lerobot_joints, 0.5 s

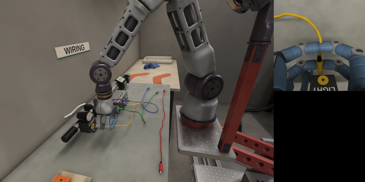R joints -27 21 122 1 38 -63, 686 206 81, -1 0 -100, 2 100 0, 0, tips 18 -5 128, 18 4 129, -18 11 128, -18 -10 128. Torso joints 387. Base. Camera 452 629 469, 22 -88 -42, -97 -22 -3
{"j1.pos": -27.2, "j2.pos": 20.9, "j3.pos": 121.9, "j4.pos": 0.8, "j5.pos": 37.6, "j6.pos": -62.5, "grip.pos": 0, "thumb_x.pos": 17.7, "thumb_y.pos": -4.9, "thumb_z.pos": 127.9, "index_x.pos": 18.4, "index_y.pos": 4.1, "index_z.pos": 128.8, "middle_x.pos": -18.4, "middle_y.pos": 11.0, "middle_z.pos": 128.2, "ring_x.pos": -18.4, "ring_y.pos": -10.4, "ring_z.pos": 128.3, "t1.pos": 386.9, "forward.pos": 0.0, "left.pos": 0.0, "turn_left.pos": 0.0}

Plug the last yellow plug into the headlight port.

{"j1.pos": -26.8, "j2.pos": 23.6, "j3.pos": 120.7, "j4.pos": 1.0, "j5.pos": 36.1, "j6.pos": -63.3, "grip.pos": 0, "thumb_x.pos": 18.3, "thumb_y.pos": 13.7, "thumb_z.pos": 112.0, "index_x.pos": 18.4, "index_y.pos": -25.4, "index_z.pos": 101.1, "middle_x.pos": -18.4, "middle_y.pos": -20.1, "middle_z.pos": 103.1, "ring_x.pos": -18.4, "ring_y.pos": 21.1, "ring_z.pos": 101.9, "t1.pos": 387.0, "forward.pos": 0.0, "left.pos": -0.3, "turn_left.pos": 0.0}
